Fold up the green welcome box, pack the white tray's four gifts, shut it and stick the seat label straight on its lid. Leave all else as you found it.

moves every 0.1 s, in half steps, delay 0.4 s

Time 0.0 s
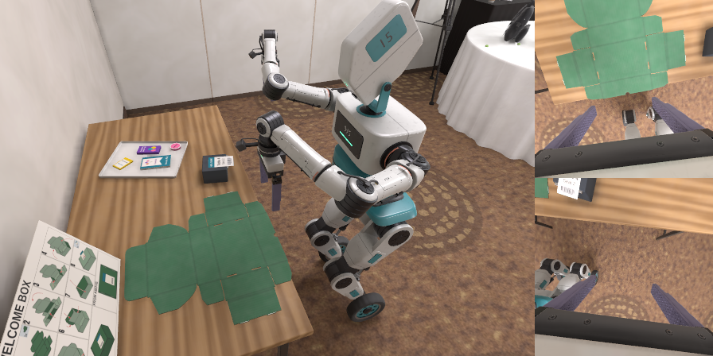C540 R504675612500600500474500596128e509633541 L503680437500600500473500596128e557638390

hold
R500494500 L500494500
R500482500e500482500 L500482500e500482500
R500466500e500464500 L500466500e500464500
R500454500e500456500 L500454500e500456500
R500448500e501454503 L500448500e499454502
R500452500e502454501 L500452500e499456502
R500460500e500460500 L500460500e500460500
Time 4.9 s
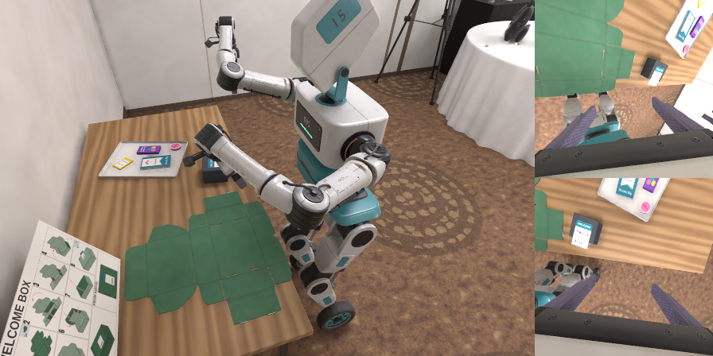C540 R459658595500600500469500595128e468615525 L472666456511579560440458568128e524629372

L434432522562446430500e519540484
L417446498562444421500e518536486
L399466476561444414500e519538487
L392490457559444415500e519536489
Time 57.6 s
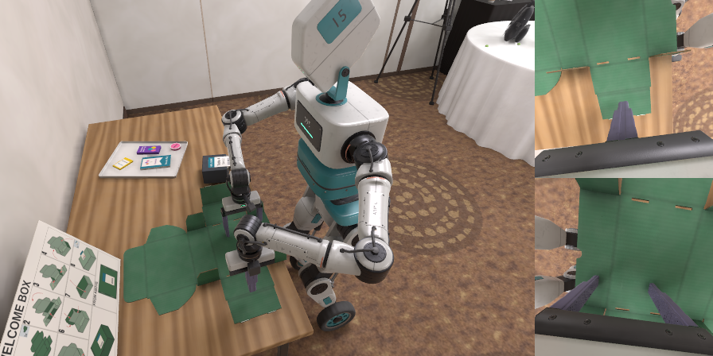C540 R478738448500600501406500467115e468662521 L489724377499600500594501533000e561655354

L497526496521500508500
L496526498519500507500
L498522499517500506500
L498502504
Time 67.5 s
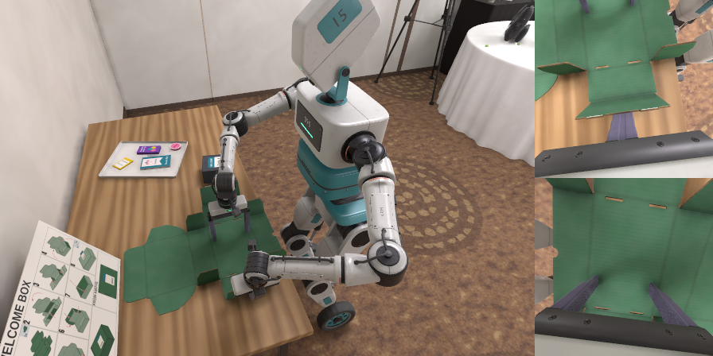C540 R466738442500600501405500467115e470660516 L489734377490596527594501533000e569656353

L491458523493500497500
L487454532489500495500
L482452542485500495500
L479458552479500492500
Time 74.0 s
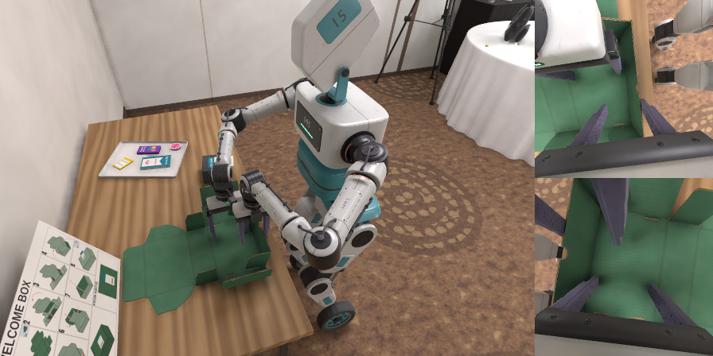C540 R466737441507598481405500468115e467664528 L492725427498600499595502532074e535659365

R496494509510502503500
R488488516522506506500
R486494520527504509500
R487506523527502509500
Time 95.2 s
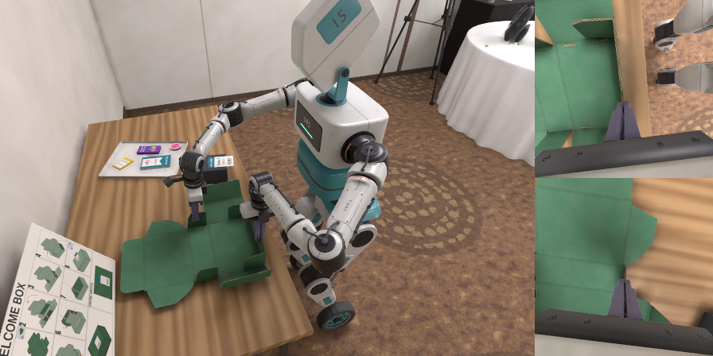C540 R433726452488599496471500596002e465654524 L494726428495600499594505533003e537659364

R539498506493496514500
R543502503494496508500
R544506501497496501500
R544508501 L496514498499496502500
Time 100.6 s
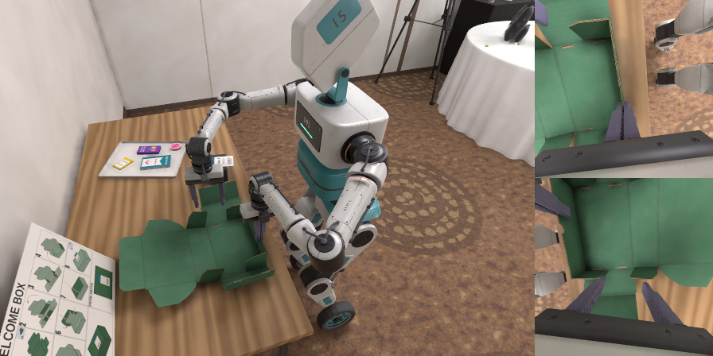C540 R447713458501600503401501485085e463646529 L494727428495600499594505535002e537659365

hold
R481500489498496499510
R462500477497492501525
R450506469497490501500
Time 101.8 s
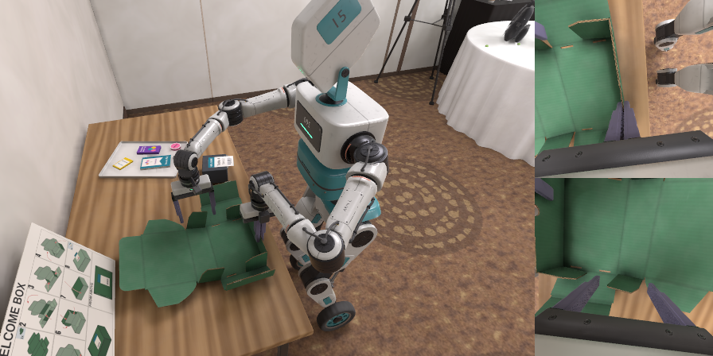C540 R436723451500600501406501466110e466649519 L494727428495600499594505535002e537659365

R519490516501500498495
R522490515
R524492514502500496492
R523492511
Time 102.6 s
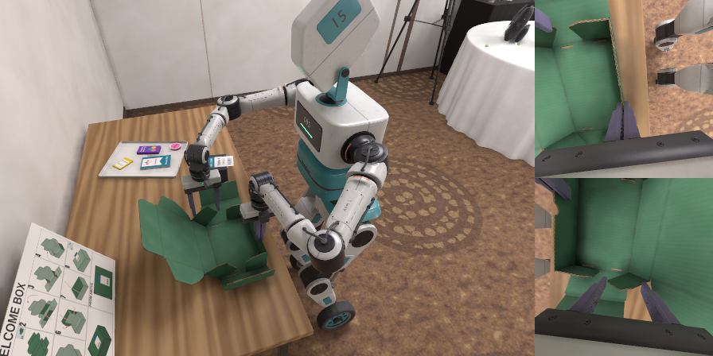C540 R444720456499600500406499466079e464649528 L494727428495600499594505535002e537659365

hold
R508500497500500500495
R514496494500500500489
R522496495
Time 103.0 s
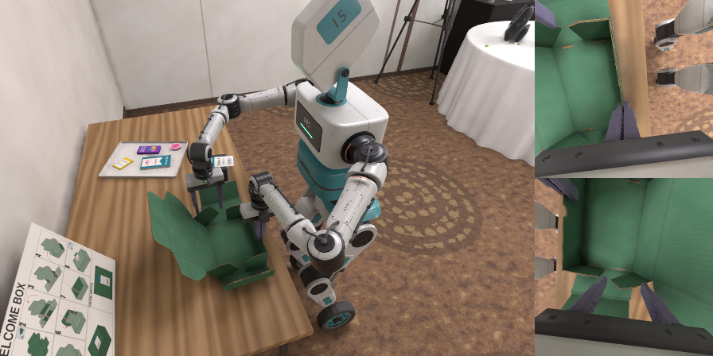C540 R446719457500600500406500466079e463649530 L494727428495600499594505535002e537659365

R528498498499500497487
R532504502
R533508505e498498508
R532510507
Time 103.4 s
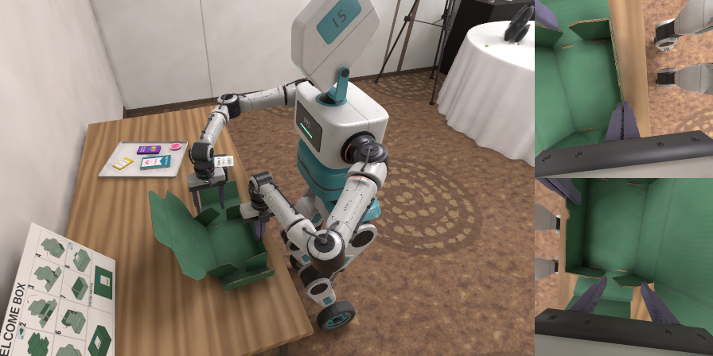C540 R448718456499600500406499466079e463649530 L494727428495600499594505535002e537659365

R528512507
R521514508
R517516506
R512518503
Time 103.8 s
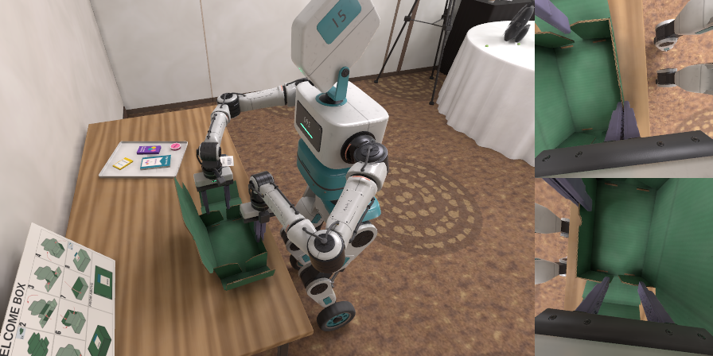C540 R455718457499600499406499466066e463648532 L494727428495600499594505535002e537659365

R513524500
R513526500
hold
hold
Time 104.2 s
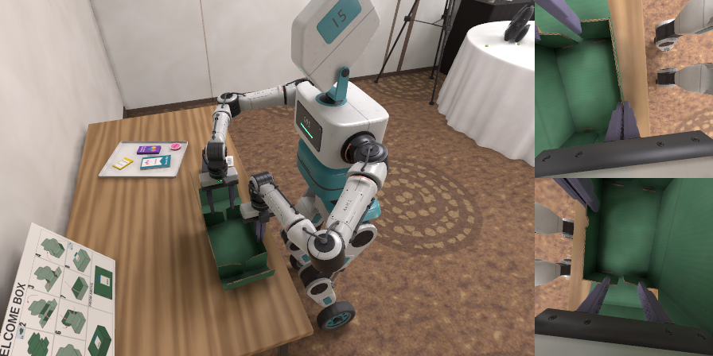C540 R458720458499600499406499466064e463649534 L494727428495600499594505534002e537659365

R510526503 L498508499502498492527
R508528502 L496498498502498487500
R509528504 L497472496
L501444494500498496515
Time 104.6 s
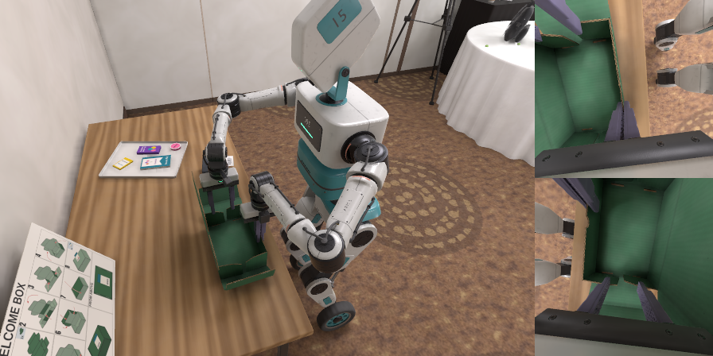C540 R459720458499600499406499466063e463649533 L494727428495600499594505534002e537659365

L504424482501494498500
L505418467503486499504
L504440446503476499500
L504466431504468500504
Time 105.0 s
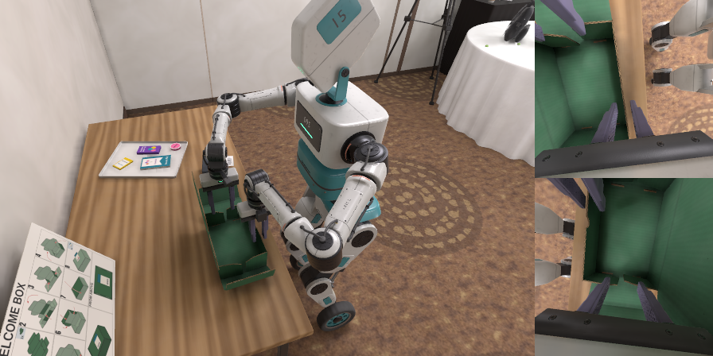C540 R459720458499600499406499466063e463649533 L493722427500600500594500535032e535658365

L502478426504464500500
L502480426505464498504
L502480426505464498500
L503480424503462499504
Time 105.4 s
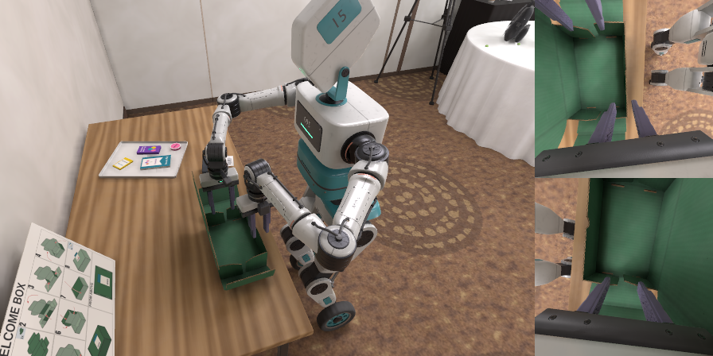C540 R459720458499600499406499466063e463649533 L495707418500600502588499548040e540651361

L502480426503462499500
L501482425504464500500
L501490429505464498500
L500498436504464495500
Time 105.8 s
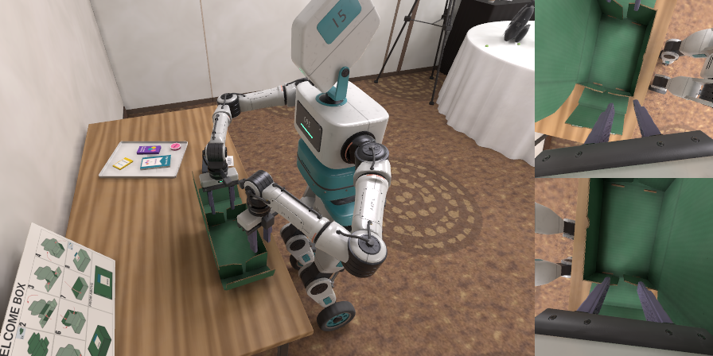C540 R459720458500600499406499466063e463649533 L496702401499600506571496570048e555648354

L499510442505464494500
L499518446505464494503
L498522448505466494500
L498522448505466494500
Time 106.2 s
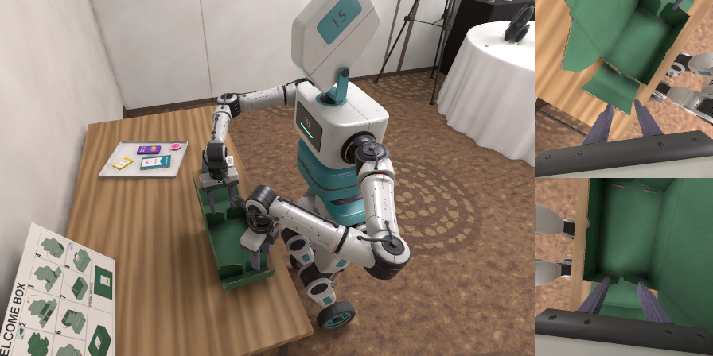C540 R459720458500600499406499466063e463649533 L496699385498599510548492587048e565646352

L497524450505464494500e507496499
L497532456505466494500
L493560479504476495500
L488588506501488498500
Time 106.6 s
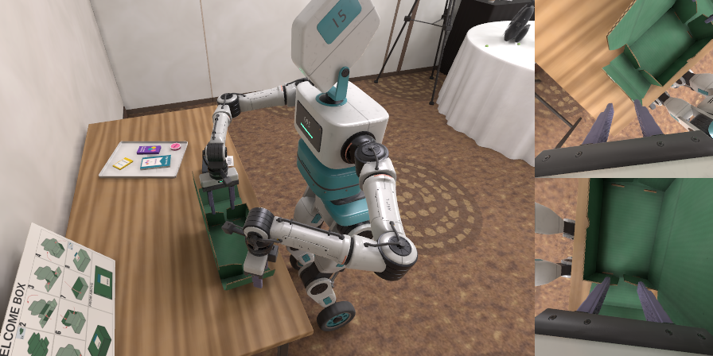C540 R459720458500600499406499466063e463649533 L496703373500599514522486597048e569646351

L489584519
L490562520
L494534513500500500500
L497512505
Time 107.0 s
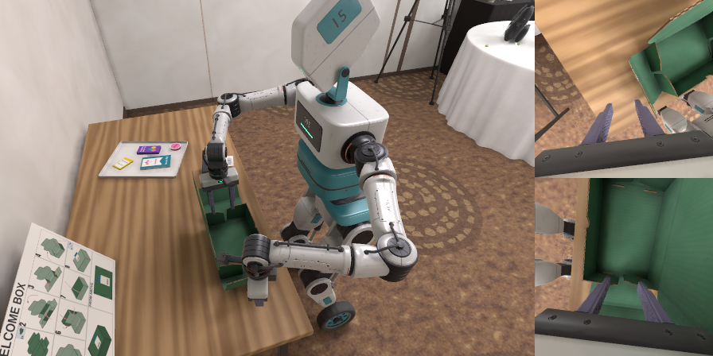C540 R459720458500600499406499466063e463649533 L495714367501598519500481598051e570647351

hold
hold
L484484539502500501509
L469470574506500501524
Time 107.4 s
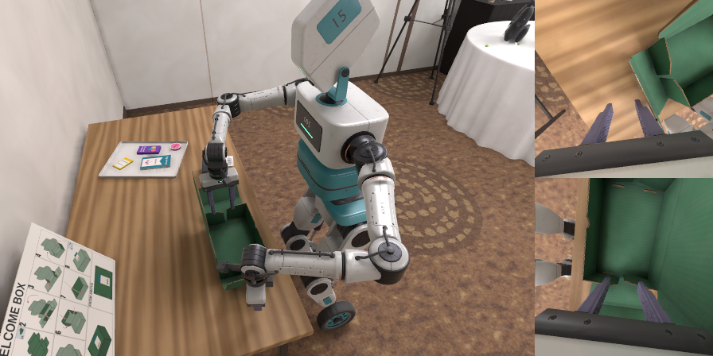C540 R459720458500600499406499466063e463649533 L494725370501598518499482598051e568651352

L471472570513502502500
L480482550518502500500
L480494550519500498500e480502504
L479500557516500499500
L479506557511500501500
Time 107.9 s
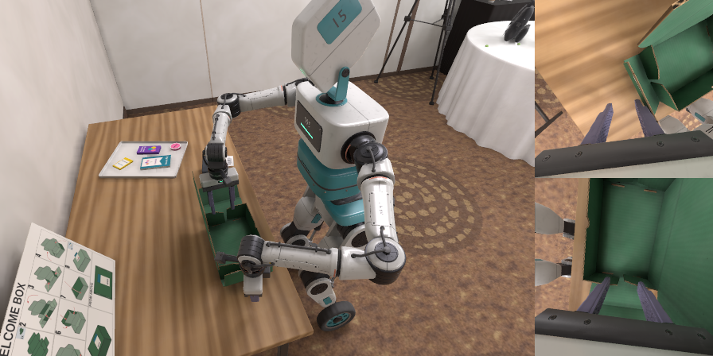C540 R459720458500600499406499466063e463649533 L491721378500598520499480598051e565652353

L479510557503500499486
L475506566494500499500
L473504571485500499484
L483514545473500500500
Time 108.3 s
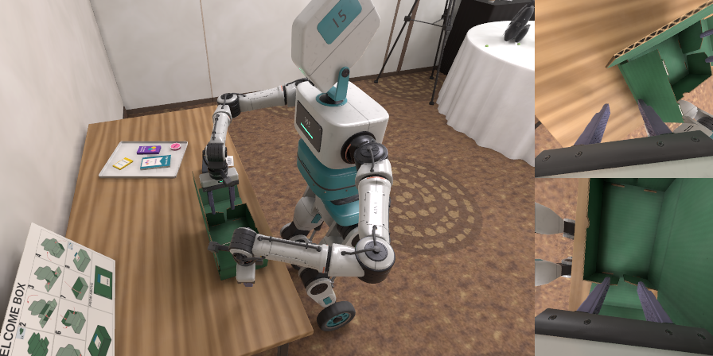C540 R459720458500600499406499466063e463650533 L486718390500595533500467595074e560653354

L493524510466500501483
R505528504503500499500 L501534494465500499500
L501536489465500499500
L500526491478500500500
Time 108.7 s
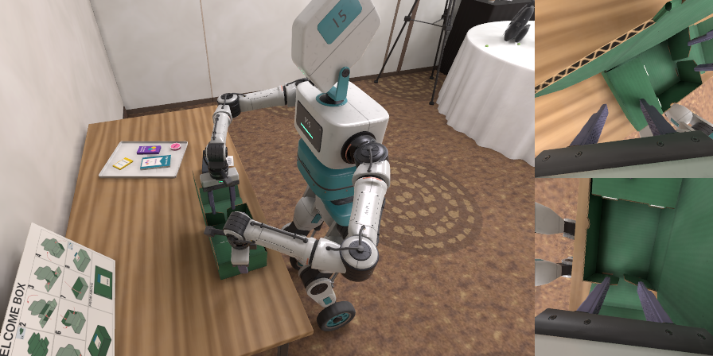C540 R459720458500600499406499466064e463650533 L482719404500596529499471596064e551655357

hold
L501506494498500499497
hold
L501504494498500499470
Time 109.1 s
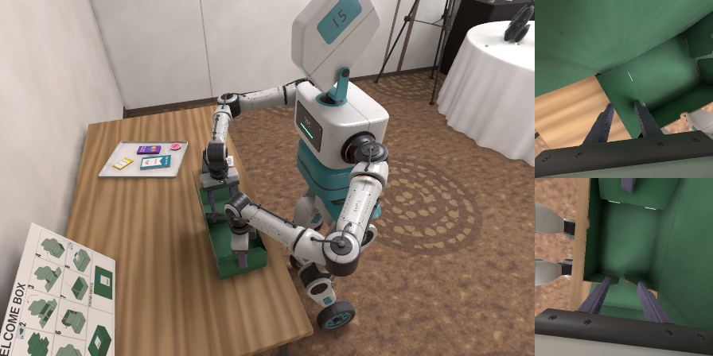C540 R459720458499600500406499466063e463649533 L481725405500600504500496600048e543656360

L500506491
L502506496501504498500
L503508493496504498500
L505508489492504498500
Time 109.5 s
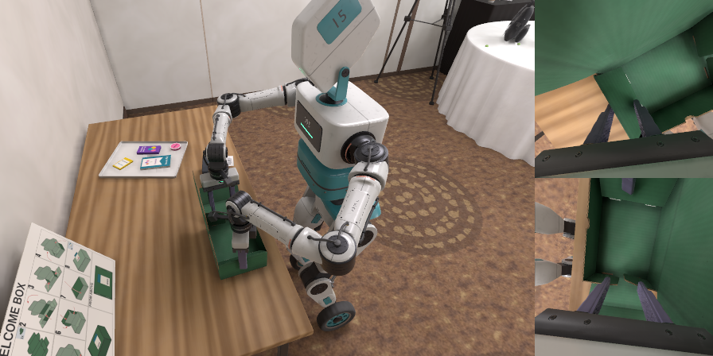C540 R459720458499600500406499466063e463649533 L481726405499600500500500600046e542656361

L505508489490504497503
L506506487487506498512
L508506479485516499500
L510504474481528498523e499488497
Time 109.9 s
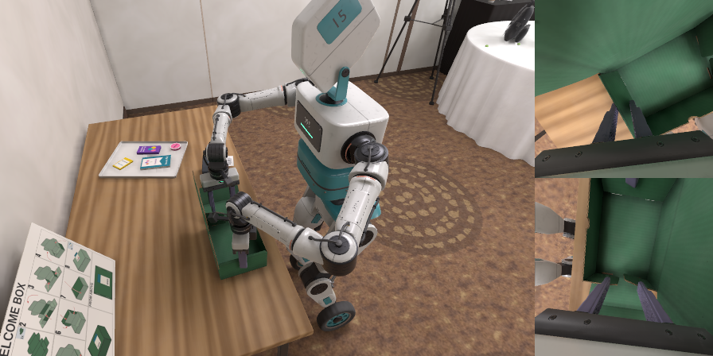C540 R459720458499600500406499466063e463649533 L481726403499600499499501600027e543656360

L509502476480532499500e496486500
L510502480479534499533
L509502482478536496500
L500498487480536499534
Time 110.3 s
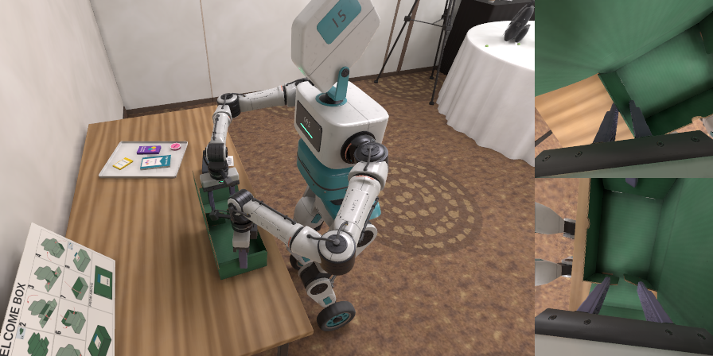C540 R459720458500600499406500466065e463649533 L482726402498600493503507600026e542656361

R497528505 L494496490483534503500
L493496492483532503518
L494494490482530505500
L494494495485530508520
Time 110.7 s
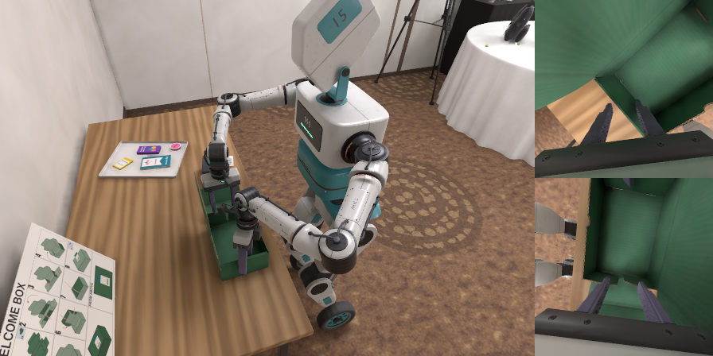C540 R460720458499600499406499466064e463649533 L483726399493598482525520595059e542654360

L495490493485530508500
L494490495488532507500
L492492494489532504500
L491492491492532503500
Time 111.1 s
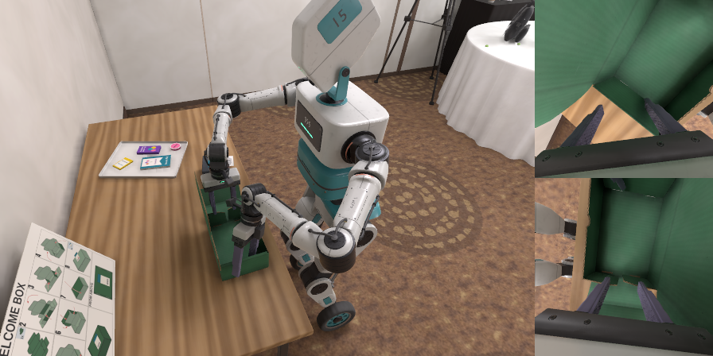C540 R460720458499600499406499466064e463649533 L482724399484595473546532583094e541653360

L495496496493534501500
L501502503496534500500
L502508501496528498500
L503514499495522496500
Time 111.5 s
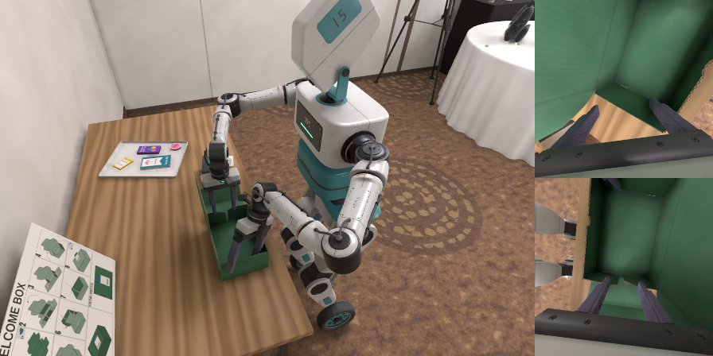C540 R460720458499600499406499466064e463649533 L480722399470591471561542567114e544652359

L504522497495516496500e506498496
L503526493497512496500e505496498
L504528491e505504498
L505530489
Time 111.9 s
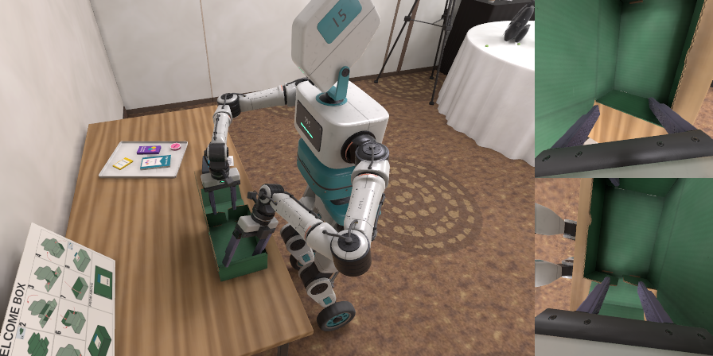C540 R460720457499600499406499466064e463650533 L479721401461589477574545551113e549650357

L505534489495502497500
L505540489
L507546490
L506552492
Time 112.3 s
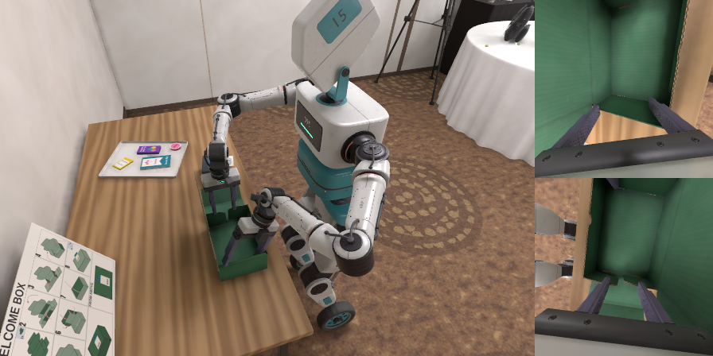C540 R460720457499600499406499466064e463650533 L478723402461590481578544545112e550650356

L508552493
hold
hold
L509536491503502488500
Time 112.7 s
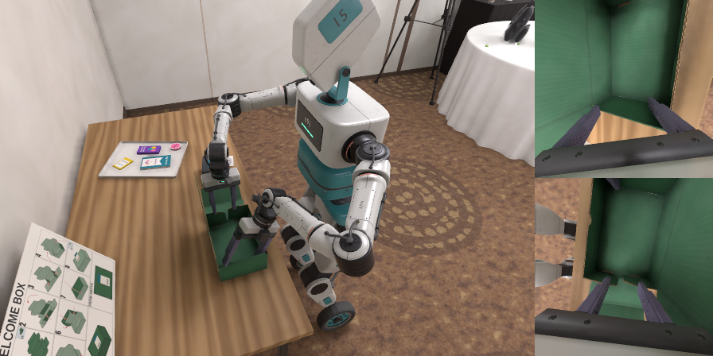C540 R460720458499600499406499466065e463650533 L478724402458588479577547543111e550651356

L508526488503506488500
L509524486503510488500
L510524483503514488500
L511524481501514489500
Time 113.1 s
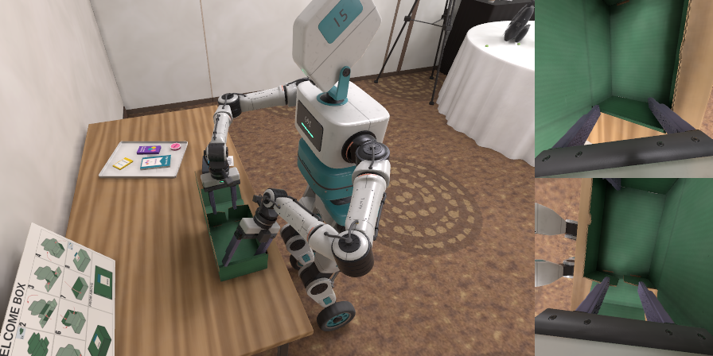C540 R460720458501600499406500466066e463650533 L478725402457588478577548542111e549652357

L512526479499514488500
L514526480
L515528478496508489500
L513532482
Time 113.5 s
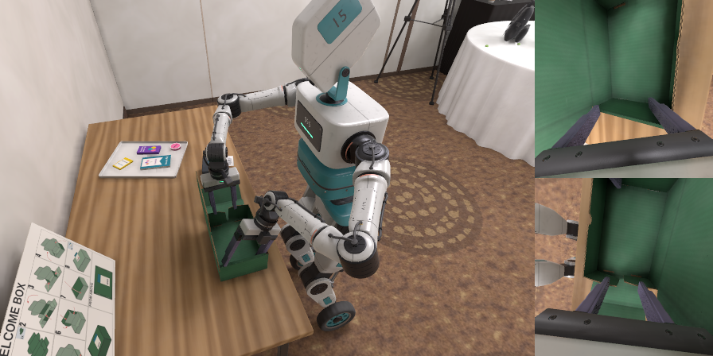C540 R460720458501600500406501466066e463650533 L478724402456588482579548538112e552651355

L514538480
L514542480
L514546480
hold
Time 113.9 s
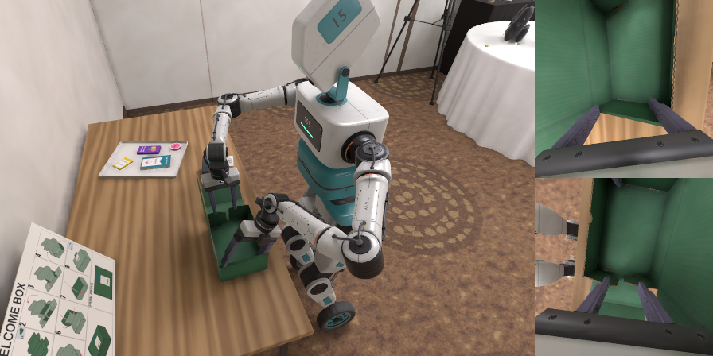C540 R461720458501600499406501466065e463650533 L478724401456588484580547536112e555650355

hold
hold
L511526490496498489500
L507508499496488489500
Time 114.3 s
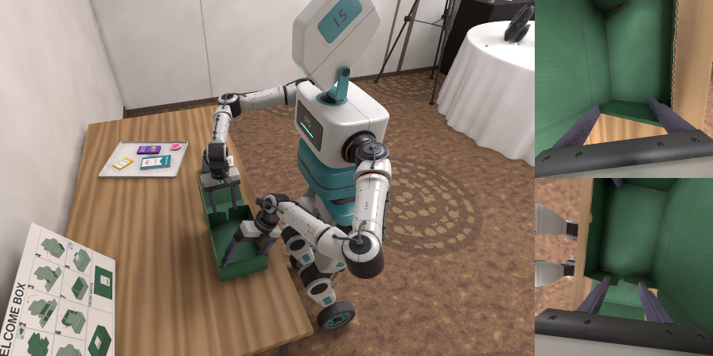C540 R461720458501600499406501466065e463650533 L478725401456588484581547536112e555651355

L504484506498484490500
R494524504499500502497 L500464513502488492484
R501502503499502502500 L498474519505498485500
R510474503500506500495 L504500520510508474466e473480509
R515444510500514500500 L508510520512512470500
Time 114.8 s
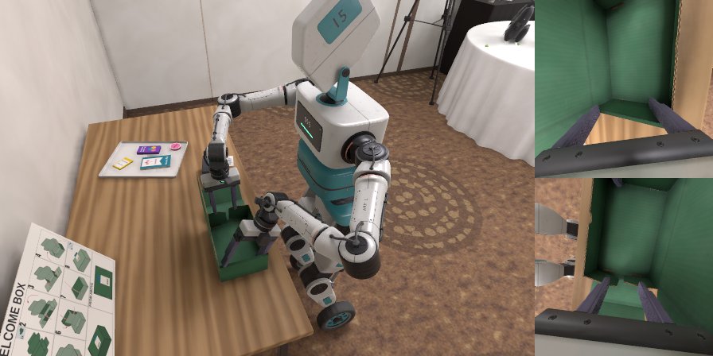C540 R461720458501600500406501466065e463650533 L478725401458589481580546539112e552651355

R515430525498524499500 L510510520512512470460
R509448537496530498500 L509512522514512471476
R499470544497534496496 L510516520513514473482
R497478547497536496500 L511532519511512477500
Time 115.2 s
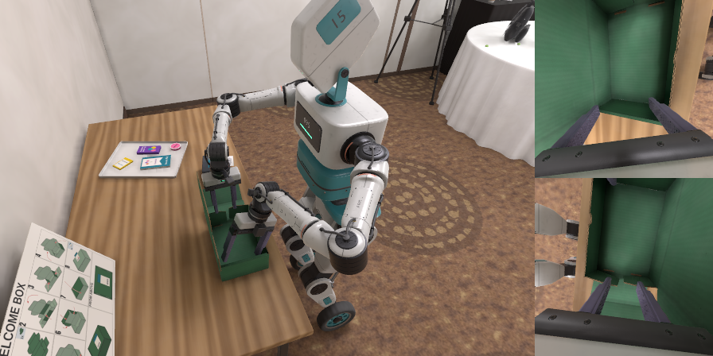C540 R461718458501600500405501468058e463649533 L479721405470594484584534542108e546648357

R499478548497536496500e501486558 L508548515510510480500
R499478548497534496500 L505558509506506487500
R497478547497534496496 L501558503
R497478547497536496500 L498542499
